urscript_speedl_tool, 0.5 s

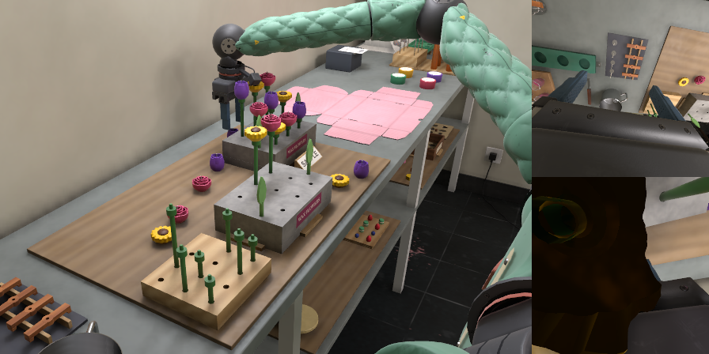R -85 493 1242, 1 100 0, -51 1 -86, 52. L -425 285 550, 0 100 0, 58 0 82, 110. Camera 565, 0 47 88, 100 0 0

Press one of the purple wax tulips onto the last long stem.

speedl(in_tool([-0.002, 0.006, 0.063, -0.01, -0.01, 0.00]), a=5) # right
rq_move(135) # right
speedl(in_tool([0.000, 0.000, 0.000, 0.00, 0.00, 0.00]), a=5) # left
rq_move(0) # left
